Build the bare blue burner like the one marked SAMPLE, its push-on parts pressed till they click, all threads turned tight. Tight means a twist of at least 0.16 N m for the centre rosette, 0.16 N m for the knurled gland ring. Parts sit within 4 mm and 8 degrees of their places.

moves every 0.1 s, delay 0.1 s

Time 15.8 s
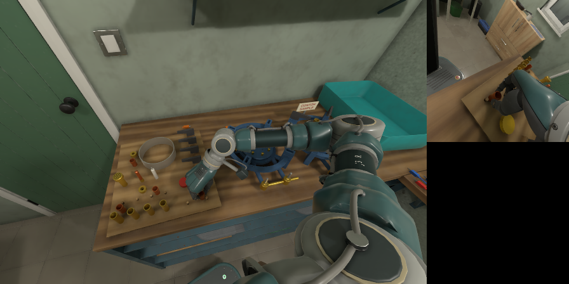C549 R494637309501600501421501439004t515534624i515562625m506544568r490540560l479539554e589572316 E472548

R499489499m500500497r500501498l500501498
R501484500
R505477503m500500497r500501499l500501499
R512472508500501500500
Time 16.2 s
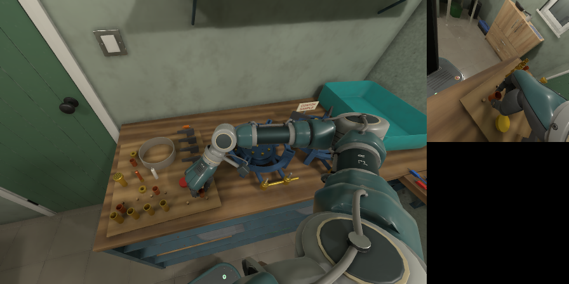C549 R494632310501600501421501439004t515534624i515562625m506544565r490541558l479540552e590571316 E472548

R524469518499502500500m500501498r499501499l500501499
R534468527499503500500
R541470533500504500500
R544474535500504500500r500501499
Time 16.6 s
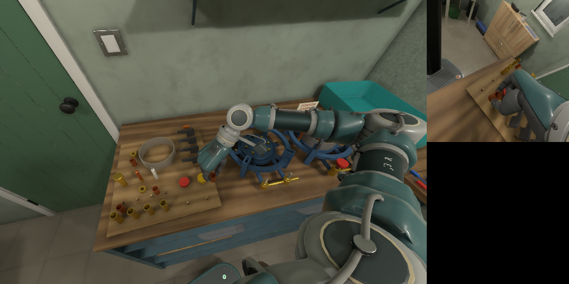C549 R506618319500600500419500442004t515534624i515562625m506545563r490541557l478541551e598564310 E472548

R545480537500504500500
R546485538500504500500
R548491538500504500500
R547498537500504500500
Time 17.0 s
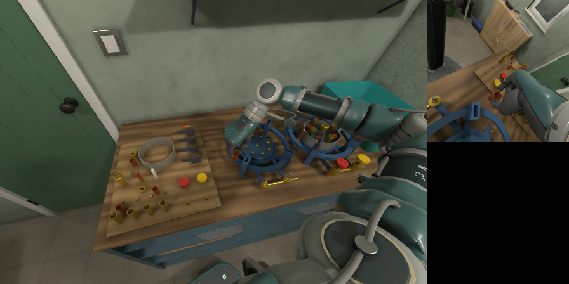C549 R526610336499600500415499447004t515534624i515562625m506545563r490542556l478542551e606559301 E472548

R542511533500504499500
R534521526500503499500
R520525515
R508523506
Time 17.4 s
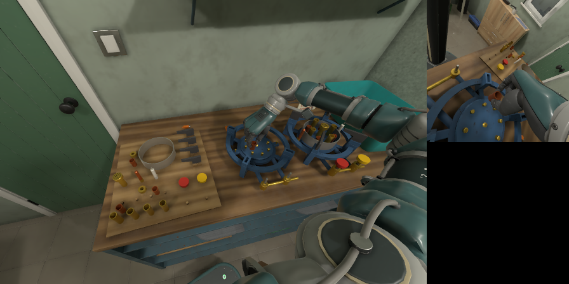C549 R543616349499600499413498452004t515534624i515562625m506545563r490542556l478541551e608558298 E472548

R502513501
hold
R499499498
hold
